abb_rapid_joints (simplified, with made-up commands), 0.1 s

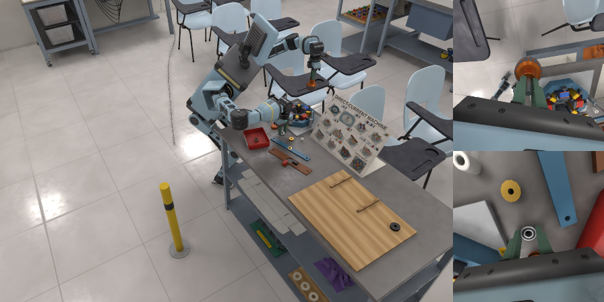R joints 140 48 -101 109 -81 87 93, 510 -231 18, -1 0 -100, -56 -83 0, 29. L joints 151 33 -91 82 109 -104 84, 569 197 186, 1 -1 -100, 54 -84 1, 12. Torso joints 253. Base. Camera 956 -1867 1395, -34 66 -67, 91 42 -4
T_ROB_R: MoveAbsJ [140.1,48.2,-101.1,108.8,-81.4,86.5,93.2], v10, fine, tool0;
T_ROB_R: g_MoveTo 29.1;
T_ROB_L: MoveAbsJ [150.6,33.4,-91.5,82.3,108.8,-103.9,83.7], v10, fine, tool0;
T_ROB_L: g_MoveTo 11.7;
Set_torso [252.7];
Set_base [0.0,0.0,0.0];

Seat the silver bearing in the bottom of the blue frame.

T_ROB_R: MoveAbsJ [140.1,48.3,-101.0,109.0,-81.4,86.5,93.3], v10, fine, tool0;
T_ROB_R: g_MoveTo 20.8;
T_ROB_L: MoveAbsJ [151.0,33.2,-91.2,82.0,109.0,-104.3,83.8], v40, fine, tool0;
T_ROB_L: g_MoveTo 0.0;
